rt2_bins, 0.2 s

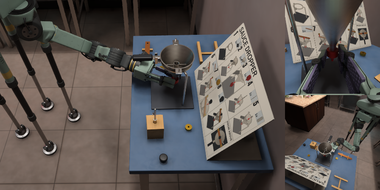R 903 44 961, 99 8 -12, 8 -100 1, 27. Base. Camera 1182 -679 1859, -30 53 -79, 88 47 -3

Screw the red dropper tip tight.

0 128 126 128 128 128 172 213 128 128 128
